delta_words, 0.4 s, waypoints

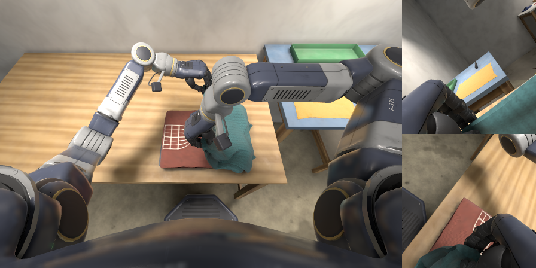R 18 446 206, 34 94 -1, -94 34 2, 4, tips 14 42 123, 22 60 125, 4 61 125, -12 54 121, -27 56 109. L 23 445 425, 48 88 3, -88 48 -5, 2, tips 15 -33 123, 21 -51 126, 3 -49 126, -13 -47 122, -27 -49 110. Base. Head 0 62. Camera 1435, 0 88 47, 100 0 0

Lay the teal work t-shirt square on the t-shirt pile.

R left 31 down 28 away 1 tipright 4 close 3t506529484i498483493m501490496r500498499l500500500 L left 31 down 29 tipright 2 close 1t504467484i498522489m502512493r500500500l500500500 B500500500
